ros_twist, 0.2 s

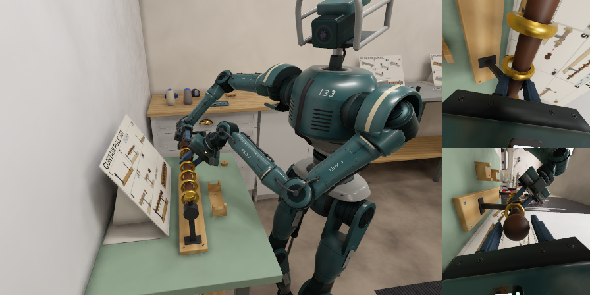R 405 -361 127, 34 94 1, -27 9 96, 60. L 458 -232 123, 55 -49 -67, 66 -24 71, 27. Base. Camera 763 592 605, -43 -79 -43, -87 49 -1

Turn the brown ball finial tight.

right_twist: {linear: {x: 0.000, y: 0.000, z: 0.000}, angular: {x: -0.75, y: -2.03, z: -0.03}}
right_gripper: {position: 0.060}
left_twist: {linear: {x: 0.000, y: 0.000, z: 0.000}, angular: {x: 0.00, y: 0.00, z: 0.00}}
left_gripper: {position: 0.000}
cmd_vel: {linear: {x: 0.000, y: 0.000}, angular: {z: 0.00}}
